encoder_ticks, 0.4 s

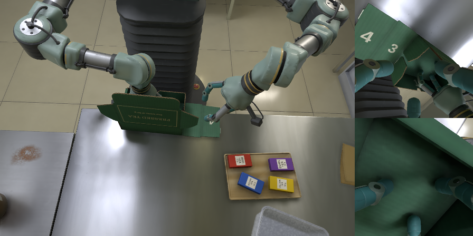R joints 85 19 -98 103 -127 98 57, 452 -41 18, 0 -1 -100, -100 5 0, 56, tips 0 -36 146, 32 18 147, -30 18 146. L joints 87 48 -78 95 -99 95 -6, 517 179 164, -1 -49 -87, 92 -36 19, 56, tips 0 37 147, 31 -18 147, -31 -18 147. Torso joints 358. Base. Camera 867 75 789, -45 0 -89, -4 100 2
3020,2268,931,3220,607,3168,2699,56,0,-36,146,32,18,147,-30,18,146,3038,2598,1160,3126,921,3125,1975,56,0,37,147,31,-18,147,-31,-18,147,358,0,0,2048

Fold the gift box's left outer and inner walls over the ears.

3005,2271,929,3219,597,3154,2706,52,0,-36,147,22,17,146,-32,19,147,2816,2806,1222,3307,1024,2892,1749,57,0,37,147,31,-18,146,-31,-18,147,358,0,0,2048
